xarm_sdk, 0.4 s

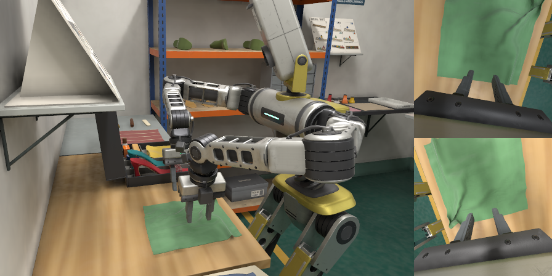R 369 -82 70, 3 22 -97, 99 -13 0, 42. L 394 104 70, -3 -22 -98, -99 13 0, 42. Base. Camera 710 824 531, -40 -87 -30, -91 41 2
right.set_servo_cartesian([369.0, -81.8, 69.9, -179.9, -13.1, 82.5])
right.set_gripper_position(324)
left.set_servo_cartesian([393.6, 104.1, 70.0, 179.8, -12.8, -97.6])
left.set_gripper_position(322)
base.move(0.0, 0.0, 0.0)

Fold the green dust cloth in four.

right.set_servo_cartesian([368.8, -82.9, 59.0, -180.1, -13.1, 82.5])
left.set_servo_cartesian([393.1, 105.1, 58.1, 180.0, -12.7, -97.5])
base.move(0.1, 0.0, 0.0)
